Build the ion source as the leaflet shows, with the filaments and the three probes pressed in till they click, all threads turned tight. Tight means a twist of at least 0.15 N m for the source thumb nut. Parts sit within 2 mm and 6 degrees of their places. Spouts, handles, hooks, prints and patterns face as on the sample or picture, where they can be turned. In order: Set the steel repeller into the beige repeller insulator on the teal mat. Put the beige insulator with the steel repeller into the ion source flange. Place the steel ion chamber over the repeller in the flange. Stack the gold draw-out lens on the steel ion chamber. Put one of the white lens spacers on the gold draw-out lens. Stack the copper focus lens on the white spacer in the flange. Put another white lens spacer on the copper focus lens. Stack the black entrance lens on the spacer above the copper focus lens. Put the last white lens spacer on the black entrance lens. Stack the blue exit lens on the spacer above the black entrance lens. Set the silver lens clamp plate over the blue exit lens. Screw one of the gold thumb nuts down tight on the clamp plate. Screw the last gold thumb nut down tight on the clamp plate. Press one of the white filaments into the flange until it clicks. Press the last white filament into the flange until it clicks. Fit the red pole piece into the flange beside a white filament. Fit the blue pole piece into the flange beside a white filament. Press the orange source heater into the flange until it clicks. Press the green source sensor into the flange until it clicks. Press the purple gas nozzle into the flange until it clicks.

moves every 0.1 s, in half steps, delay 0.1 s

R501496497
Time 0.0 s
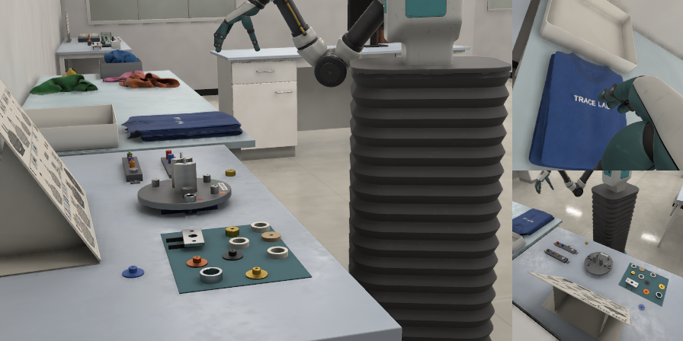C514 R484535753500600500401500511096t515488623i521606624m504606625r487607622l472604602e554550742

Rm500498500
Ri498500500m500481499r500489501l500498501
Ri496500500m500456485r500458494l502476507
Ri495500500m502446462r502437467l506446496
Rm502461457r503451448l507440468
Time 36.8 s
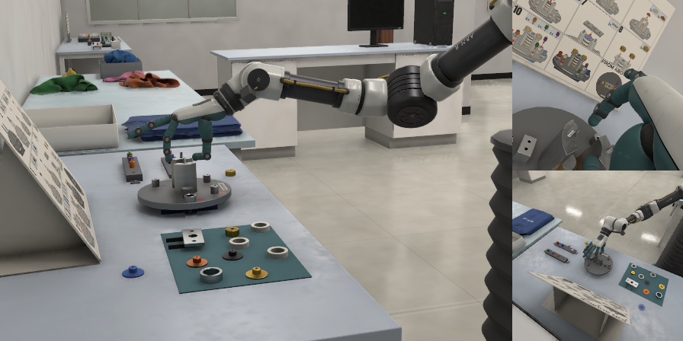C514 R460577579469594490406467488080t516516607i521568626m504653602r482645598l462623585e577548575

R518474422500484500500
R524502400500484500500
R526520387501484502500
R525524385501484502500
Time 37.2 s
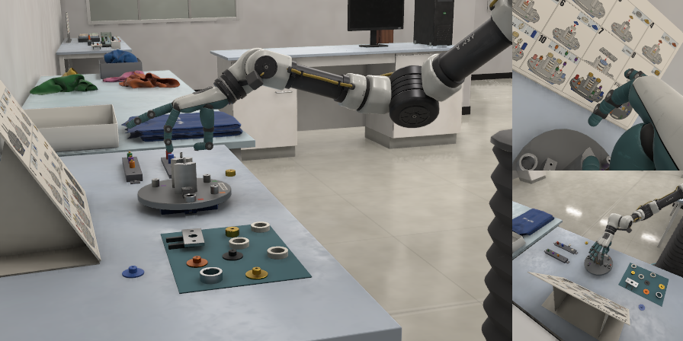C514 R462571569470594488408468480080t516516607i521568626m504653602r482645598l462623585e578549575

R526524387500484500500
R526524387500484500500
R526526387500484500500
R526524387500484500500
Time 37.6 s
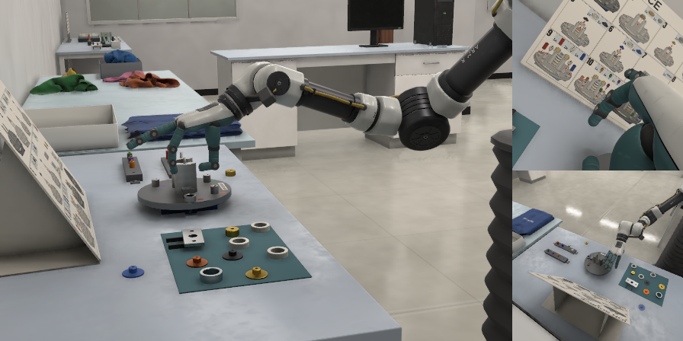C514 R467577544471594485411467469080t516516607i521568626m504653602r482645598l462623585e580559565

R526522387500484500500
R526522387500484500500
R524524388500484500500
R526524387500484500500
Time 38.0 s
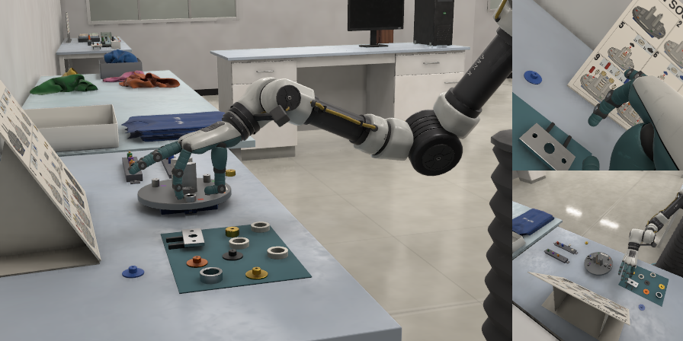C514 R471581525472594482414467461080t516516607i521568626m504653602r482645598l462623585e581567549

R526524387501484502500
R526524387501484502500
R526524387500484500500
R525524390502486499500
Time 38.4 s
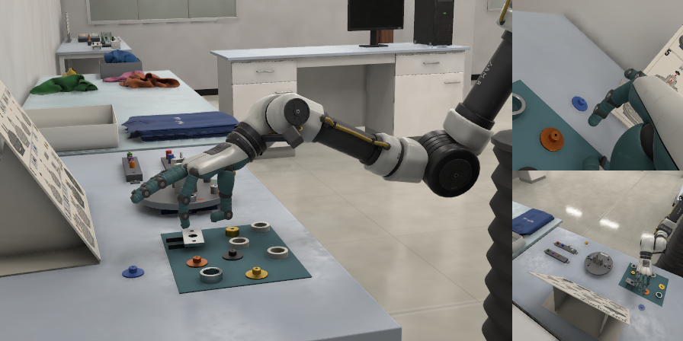C514 R476587501474594479419467451080t516516607i521568626m504653602r482645598l462623585e583572531

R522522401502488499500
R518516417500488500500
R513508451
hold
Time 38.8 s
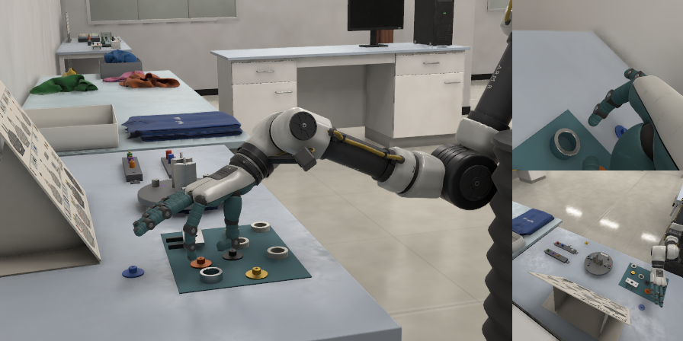C514 R480592482476595478424468444080t516516607i521568626m504653602r482645598l462623585e585573515

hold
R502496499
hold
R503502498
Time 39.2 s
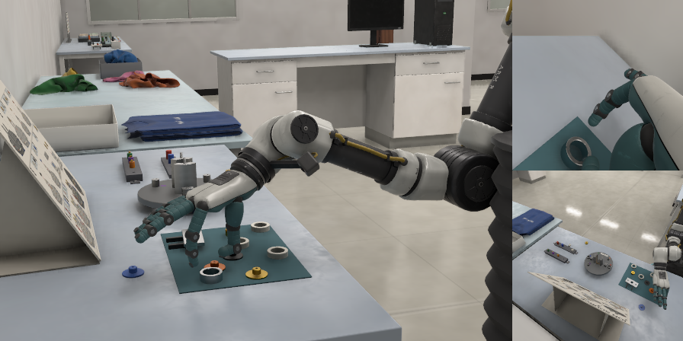C514 R481593479477595477425468443080t516516607i521568626m504653602r482645598l462623585e586573513

R503510498
R504518500
R503520498
R503520498
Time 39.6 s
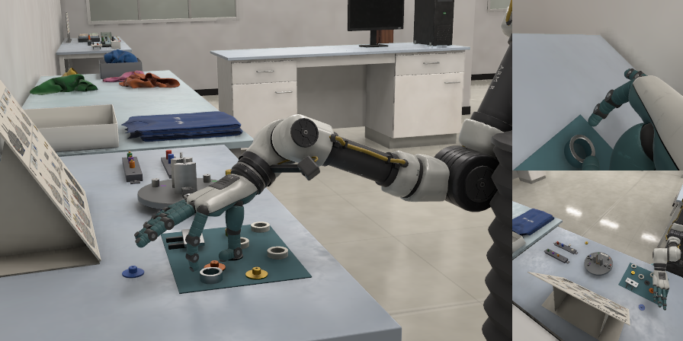C514 R481594479477595477425468443080t516516607i521568626m504653602r482645598l462623585e586573513

R503518498
R502512499
hold
hold
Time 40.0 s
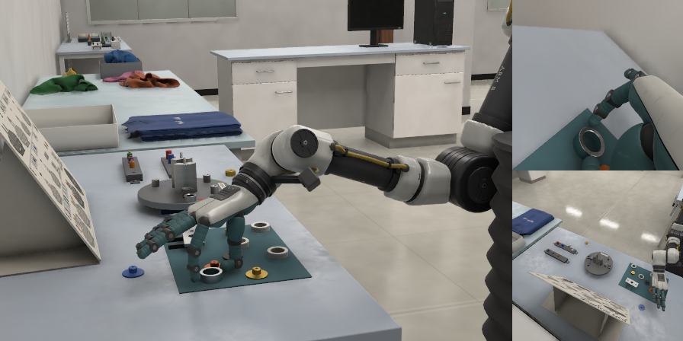C514 R481599479477595477425468443080t516516607i521568626m504653602r482645598l462623585e587574513

hold
Ri500493500
Ri500490499
Ri500489499
Ri500488497
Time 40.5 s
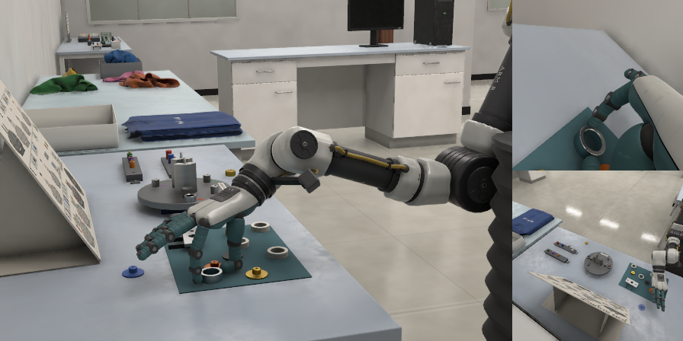C514 R481599479477595477425468443077t516516607i521562626m504653602r482645598l462623585e587573513

Ri500488497
Rt500501500i499487496
Ri499486494
Ri498484493
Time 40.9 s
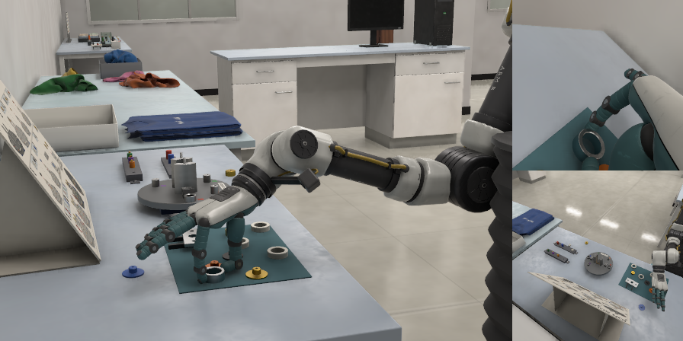C514 R481599479477595477425468443075t516515608i522556625m504653602r482645598l462623585e587573513

Ri498484492
Ri498484492
hold
hold
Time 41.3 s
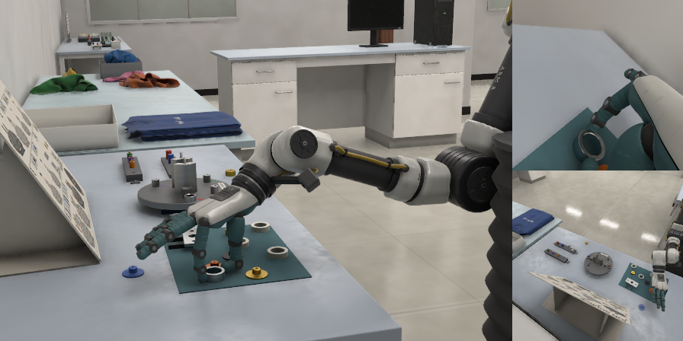C514 R481599479477595477425468443075t516514608i521554625m504653602r482645598l462623585e587573513

R503490501
R503478501
R502458499501502502500
R500442504501506502500
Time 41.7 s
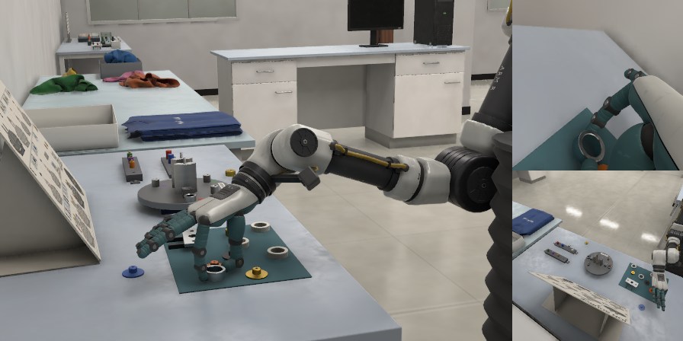C514 R481598479477595477425468443075t515513609i520554624m504653602r482645598l462623585e587573513

R494436534500512500500
R486442571500516500500
R479454601500516500500
R477464614500516500500
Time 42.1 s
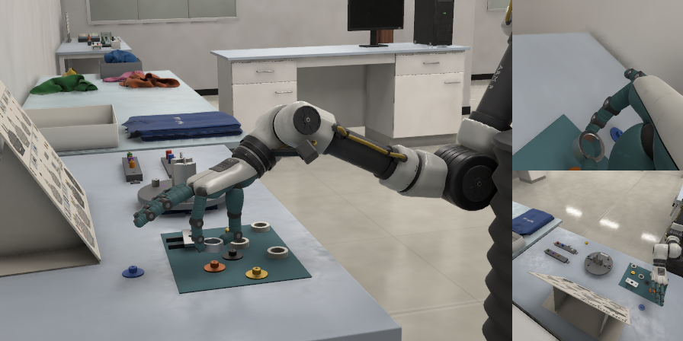C514 R480587485475595479421468448075t515513609i520554624m504653602r482645598l462623585e585573517

R476470619500516500500
R476472617500516500500
R477472614500516500500
R477472614500518500500
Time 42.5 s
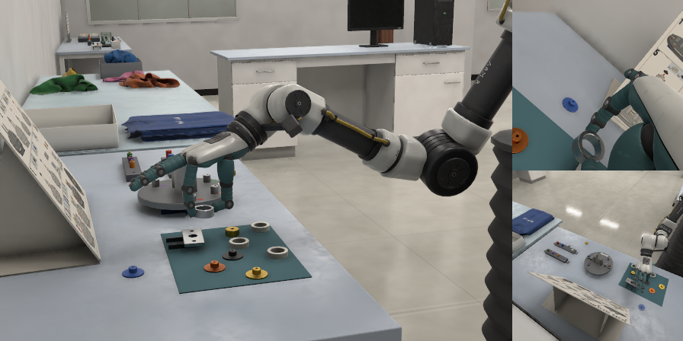C514 R475582505473595481417468455075t515513609i520554624m504653602r482645598l462623585e582571536

R476472617501518502500
R476472617501516502500
R476472617501516502500
R478470616500516500500
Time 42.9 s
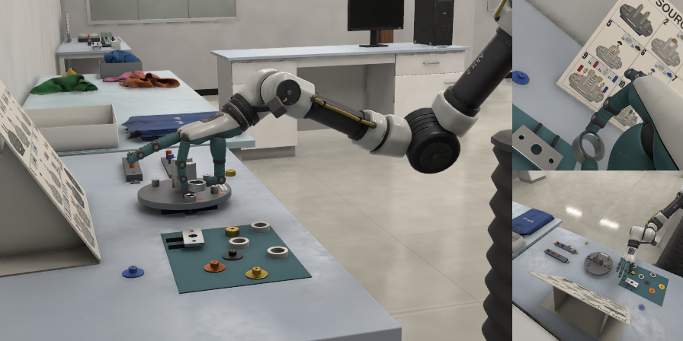C514 R470577531471595485412468466075t515513609i520554624m504653602r482645598l462623585e580564555

R478470616500518500500
R476470617500518500500
R475472615501516502500
R477474614501516502500
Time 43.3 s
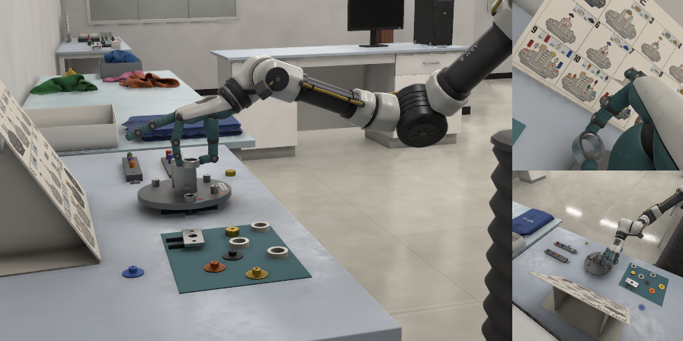C514 R466573551470594487409468475075t515513609i520554624m504653602r482645598l462623585e579555569

R478484608500516500500
R481500597500516500500
R488524563
R495538531
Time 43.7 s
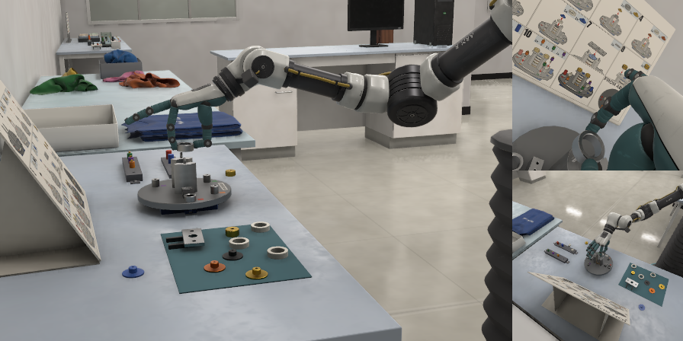C514 R461570573469594490407468485075t515513609i520554624m504653602r482645598l462623585e576547575

R501530506
hold
R503498498
hold
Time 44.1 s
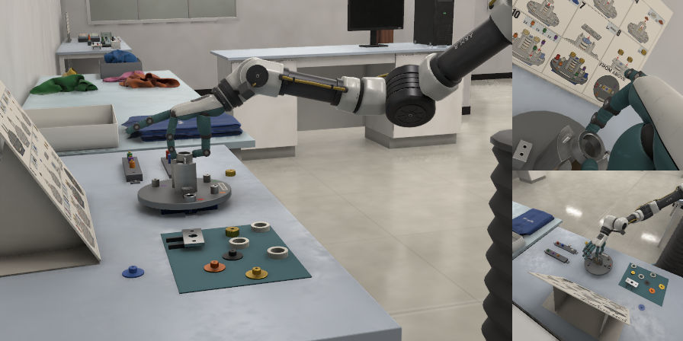C514 R459576579468594491406467488075t515513609i520554624m504653602r482645598l462623585e576548575

hold
R499496498502500496500
R496498498501500495500
R495500496501500495500
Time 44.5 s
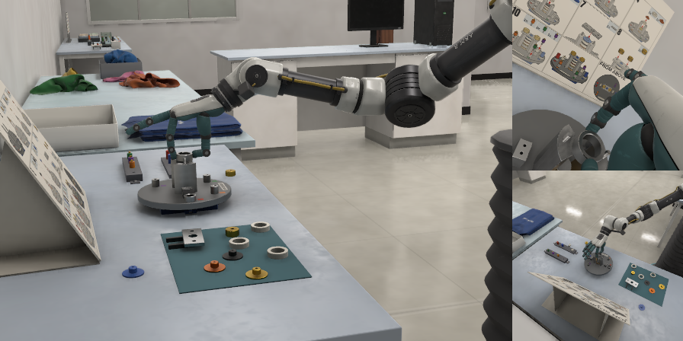C514 R459576580469595492406469487075t515513609i520554624m504653602r482645598l462623585e575548574

R500502496
R502502496
R504502500
hold
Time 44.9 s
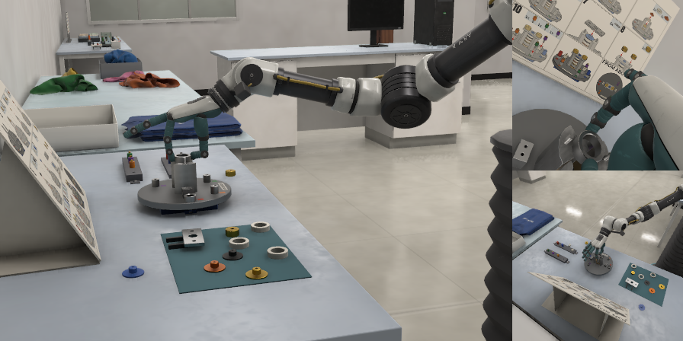C514 R458577579471595492405470487075t515513609i520554624m504653602r482645598l462623585e573548572

hold
hold
R503510498
R503524498
R503536498
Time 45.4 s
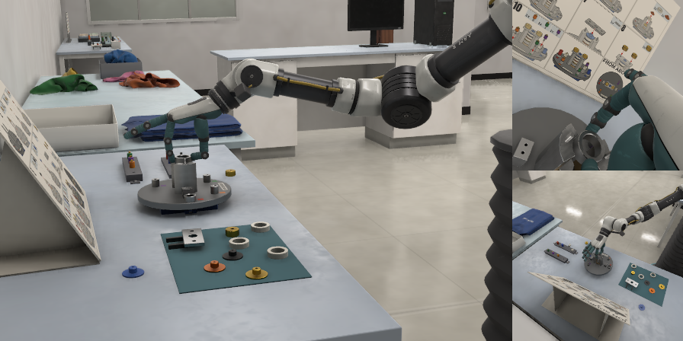C514 R458578579471595493405470487075t515513609i520554624m504653602r482645598l462623585e573548572

R502534499
R502534496
R502532496
R503524498
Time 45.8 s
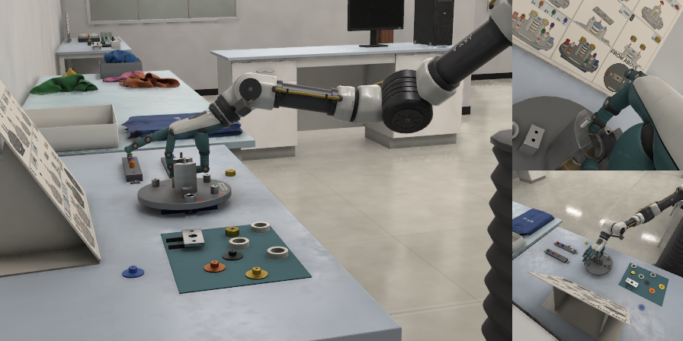C514 R458586579471595492405470487075t515513609i520554624m504653602r482645598l462623585e573550570

R502516499
hold
hold
R504496500
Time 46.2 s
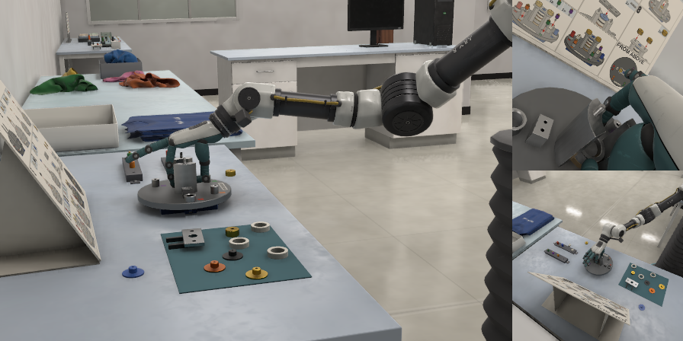C514 R458590579471595492405470487075t515513609i520554624m504653602r482645598l462623585e573551568

hold
hold
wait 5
Rt500501500i500508500
Ri499508500
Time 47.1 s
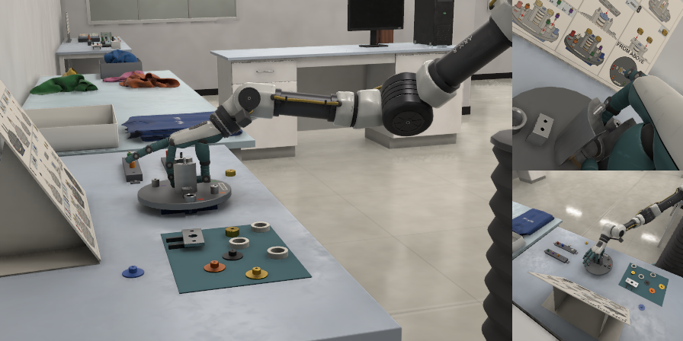C514 R458590579471595493405471487075t515513609i520554624m504653602r482645598l462623585e573551568

Ri498508500
R503496498t500499500i499508499
Ri500507499
Ri501504500
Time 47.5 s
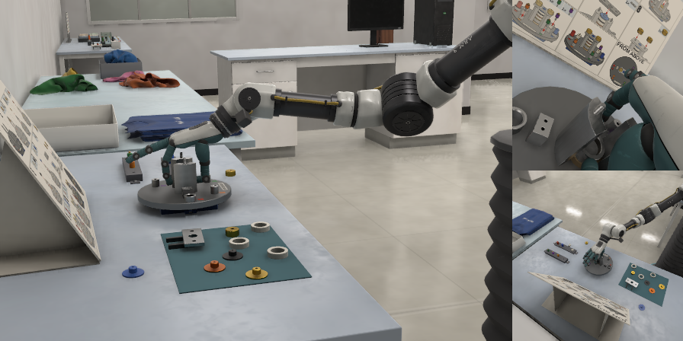C514 R458590579471595493405470487080t515514609i519563624m504653602r482645598l462623585e573551568

Ri501501501
Rt500501500i501500502
Ri501500501
Ri501500501
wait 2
R506494499
R508492498
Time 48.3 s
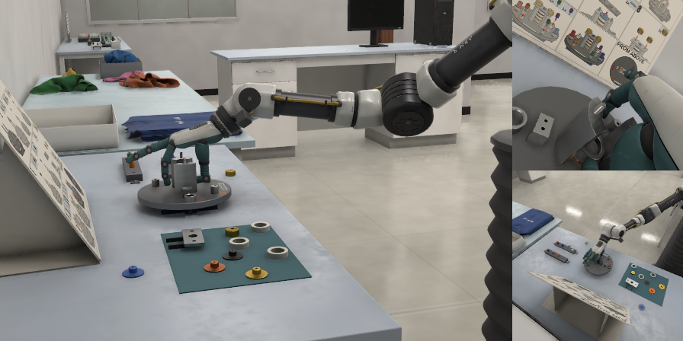C514 R458590579471595493405470487082t515514609i521568625m504653602r482645598l462623585e573551568

R506480499
R503464498
R504452500
R504448500
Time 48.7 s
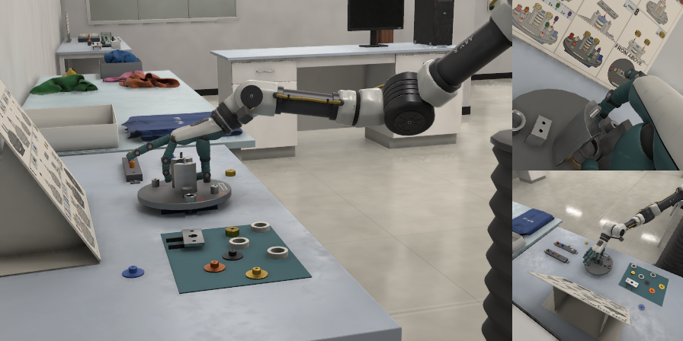C514 R459588579471595493405470487082t515514609i521567625m504653602r482645598l462623585e574550570

R503446498
R502446496
R502448499
R502454499
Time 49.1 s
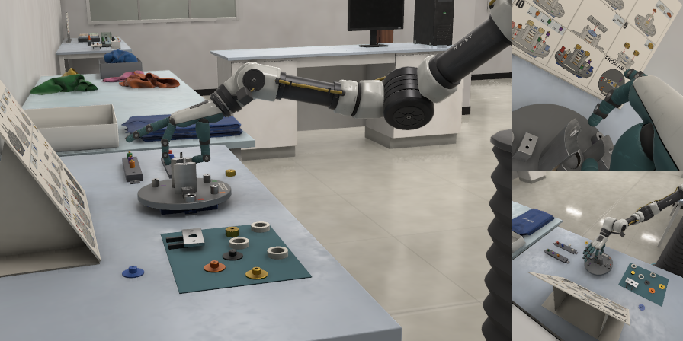C514 R459578579471595493405470487082t515514609i521567625m504653602r482645598l462623585e574548573

R503468498
hold
hold
hold
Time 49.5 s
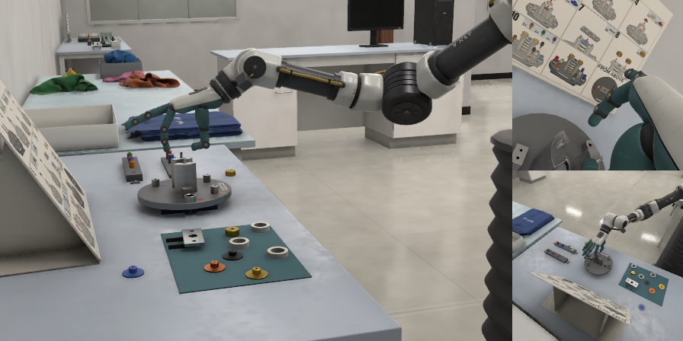C514 R459572579471595493405470487082t515514609i521567625m504653602r482645598l462623585e574546574

Rt500499505i496516500m500477517r501477517l504481515
Rt501492513i496535500m500424520r504426519l512438515
Rt500480514i495534498m501399484r507402483l516421483
Rt498478508m502424455r506428448l511443459
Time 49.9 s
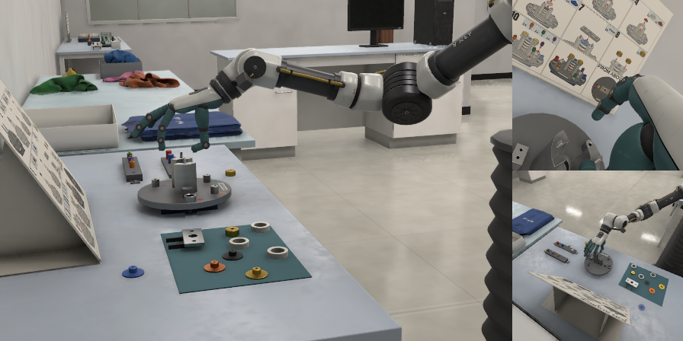C514 R459572579471595493405470487077t516511615i518586627m504620623r484612618l467596602e574546574

Rt499486502l505480463
Rm501494484l501498485
R502496499t501497499m501498493l500500496
Rm500500495
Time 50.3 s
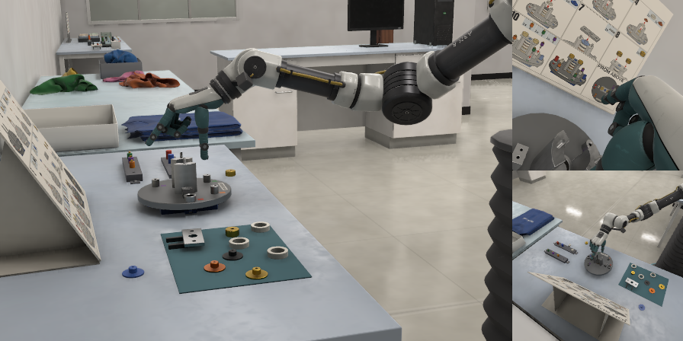C514 R459573579471595493405470487070t515490624i515605624m506544580r490540568l479539562e574546574

Rl500500499
R502492496t500510501i500495501
R507482491505492501500t500516501i500489502
R511472479509482504500t500515497i500486501
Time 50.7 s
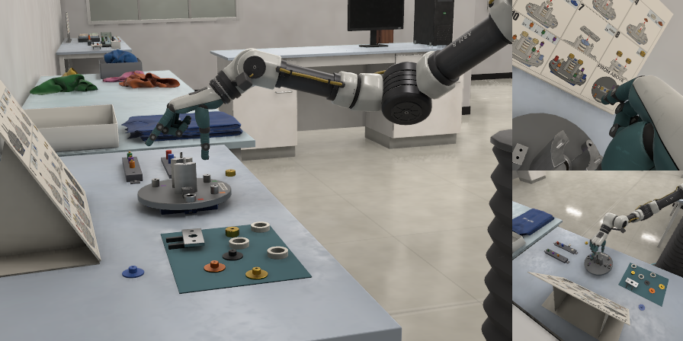C514 R459572579471595492405470487068t515491624i515604624m506544574r490540566l478539560e574546574

R521480457513472506500t500512491i500487494
R530498433512466509500t501512483i500489489
R536514420514462508500t501510486i501489483
R539518416514462508500t500511491i501490488
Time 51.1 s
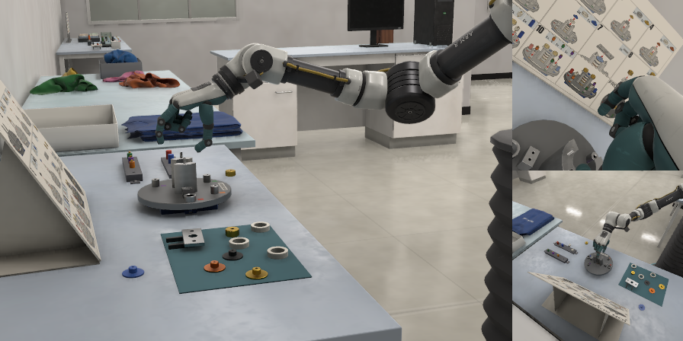C514 R462570572469595495410469470038t516511615i515584619m506544574r490540566l478539560e577547576

R538520415514464508500t500511497i501490494
R538520412514464508500t501512499i501491499
R539520414515464510500t501508500i501488500
R539520416515462510500t501505500i501495500
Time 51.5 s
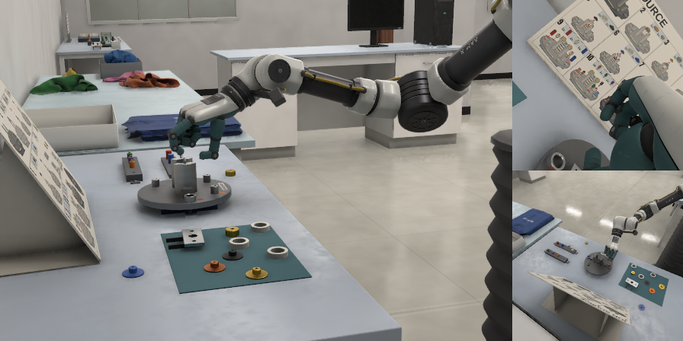C514 R469574556465594496422468446017t517525606i517571608m506544574r490540566l478539560e582551576

R538520415514462508500i500495500
R536518416514464508500t499496500i500497499
R538520415514464508500t500503497i502489495m500500498r500501498l500500498
R538522415514464508500t500502500i500499500m500500501r500501500l501500500
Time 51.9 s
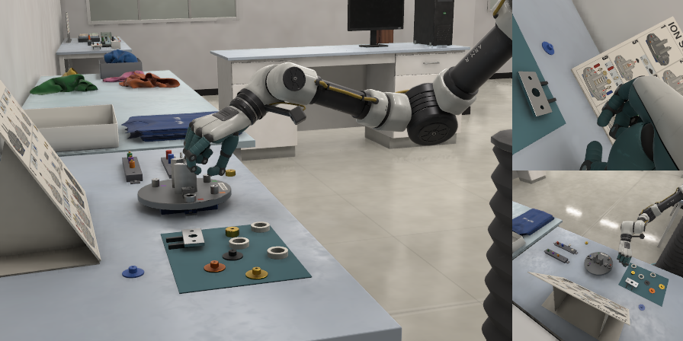C514 R475579540460592496440471426010t517529606i518564608m506544574r490540566l478539560e585557571

R538520415514462508500i500500501m500500501
R538518415514462508500i499504502r500500501l500500501
R538518415514462508500
R536520416514464508500
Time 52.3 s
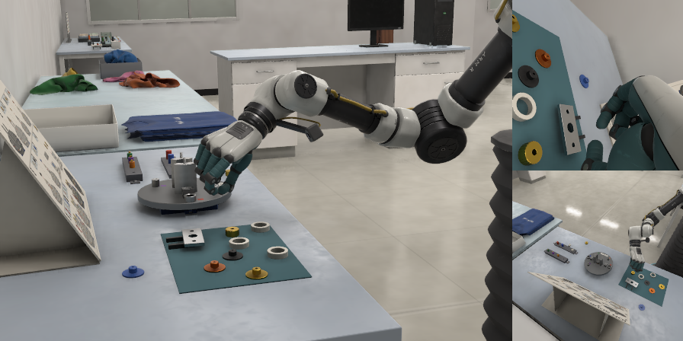C514 R482583524456590495461476411006t517531606i518561607m506544574r490541566l479539560e586564562

R537520417515464510500
R538520415515464510500
R539520416514464508500
R538520415516464507500
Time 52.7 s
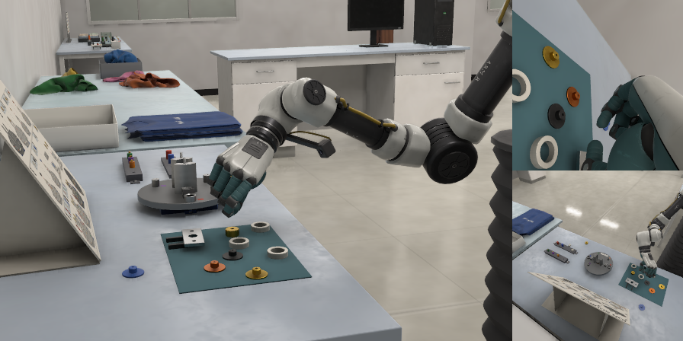C514 R489588508452587493485484402007t517531606i518562608m506544574r490541566l478539560e588571548

R537520417516464507500
R536520416515462510500
R535518421514466508500
R533516429511470507500
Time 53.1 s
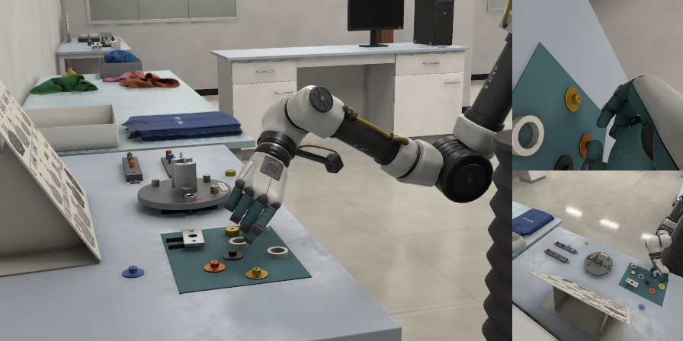C514 R495592492449586489510494401007t517531606i518562608m506544574r490541566l478539560e589575531

R522508454508480505500
hold
hold
hold
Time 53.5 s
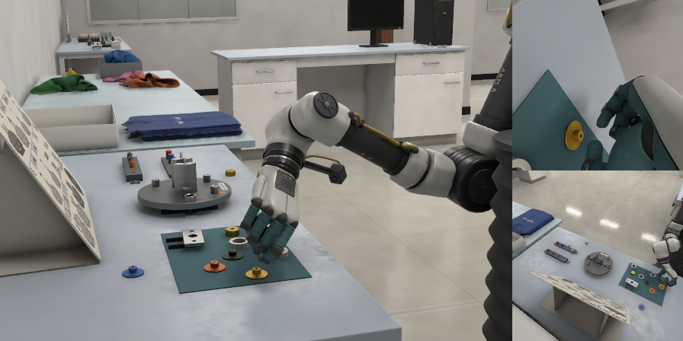C514 R500595482448584487525500403007t517531606i518562608m506544574r490541566l478539560e590575520

R502498499
hold
hold
R502498499
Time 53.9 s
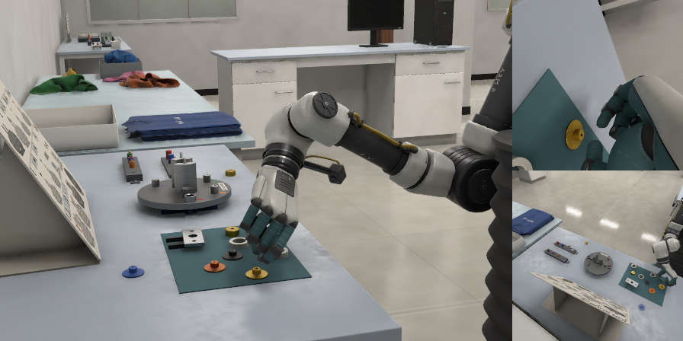C514 R499595482448584487525500403007t517531606i518562608m506544574r490541566l478539560e590575520

hold
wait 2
R502506499502500499500
R501516497
R501522497
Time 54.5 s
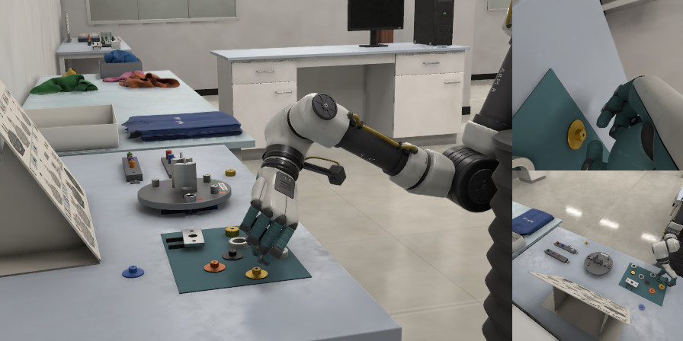C514 R499596482449585487525500403007t517531606i518562608m506544574r490541566l478539560e590575520

R502520499
R502518499
R502516499
R503510498
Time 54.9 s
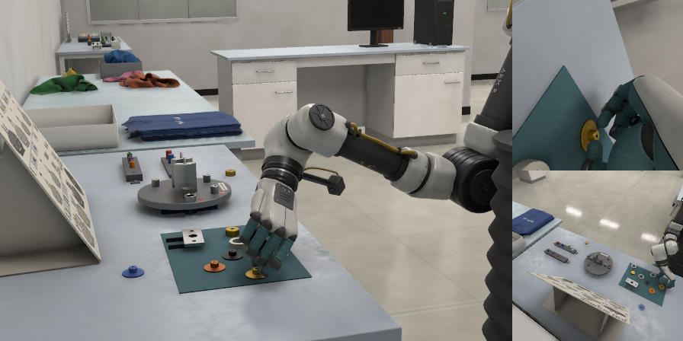C514 R499600482449585487525500403007t517531606i518562608m506544574r490541566l478539560e591576520

hold
hold
Rt500505500i500496501
hold
Ri500496500
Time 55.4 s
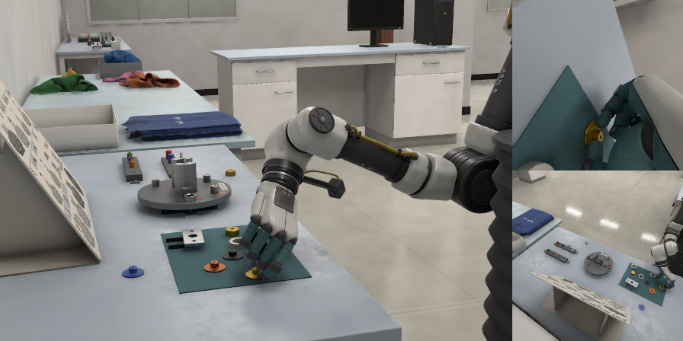C514 R499601482449585487525500403006t517531606i518562607m506544574r490541566l478539560e591576520

Rt501498500i501495500
Ri501495500
hold
Rt500502499i500500499
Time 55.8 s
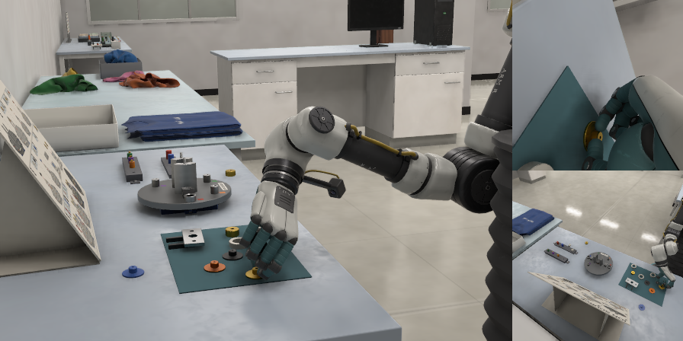C514 R499601482449585487525500403003t517532607i519556607m506544574r490541566l478539560e591576520

Rt500507497i500498498m500500498r500500498l501500498
Rt501509496i501495497m500500497r500500497
Rm500500497r500500497l501500497
Ri501493497m500500497r500500497
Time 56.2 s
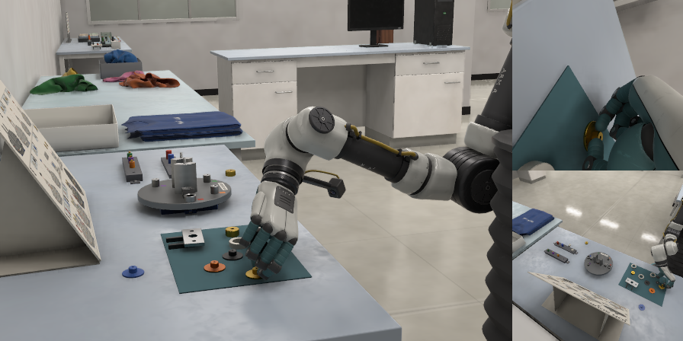C514 R499601482449585487525500403002t517533606i519557607m506544573r490541565l479539559e591576520

Rm500500497r500500497l501500497
Rm500500497r500500497
R502500499
R502498499m500500497r500501497l500500498
R502494499
